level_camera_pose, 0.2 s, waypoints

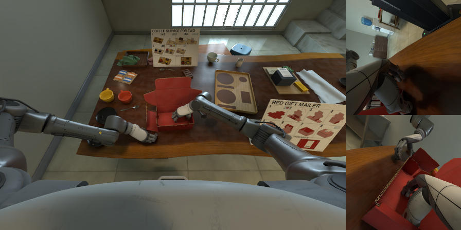R 60 738 432, -2 100 7, -100 -1 -10, 57, tips 13 14 134, 25 87 135, 6 88 135, -12 89 132. L -154 727 325, 31 80 52, -78 -10 61, 64, tips 12 -11 134, 25 -91 135, 7 -91 135, -11 -92 131. Base. Head 0 57. Camera 757, 0 84 54, 100 0 0
R515684358498600507400499490057t500500500i500500500m500500500r500500500 L462682331531580552422490561064t500500500i500500500m500500500r500500500 B500500500 E500500

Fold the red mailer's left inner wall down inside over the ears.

R515686358500600507400501491062t499499500i500508501 L467679334535580550426490567063t500499500 B500500499 E501500
